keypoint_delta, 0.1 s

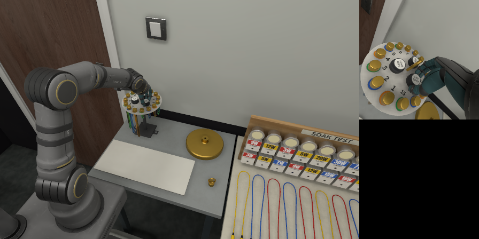R -143 630 776, 1 100 1, 30 -1 95, 31, tips 13 17 105, 20 62 105, 5 61 106. Base. Camera 847, 1 69 72, 100 -1 0

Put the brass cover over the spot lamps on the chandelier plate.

R500500500496500488504500512t500493500i500505500m500507500 B500500500
